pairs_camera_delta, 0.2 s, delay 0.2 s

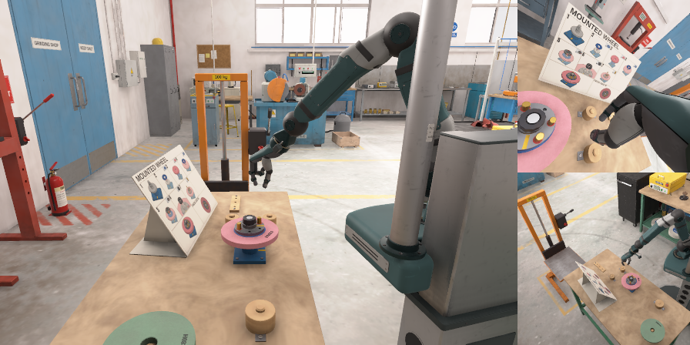R 5 35 1080, -2 96 29, -81 -18 55, 10, tips 15 29 124, 15 65 126, 6 43 73. Base. Camera 572, 0 -95 -31

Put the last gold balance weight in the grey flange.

position x=+7 y=-8 z=+11 rotation rx=+1.0 ry=-0.1 rz=-1.3 grip=-1 thumb thumb_x=+0 thumb_y=+0 thumb_z=+0 index index_x=+0 index_y=+0 index_z=+0 middle middle_x=+0 middle_y=+1 middle_z=+1
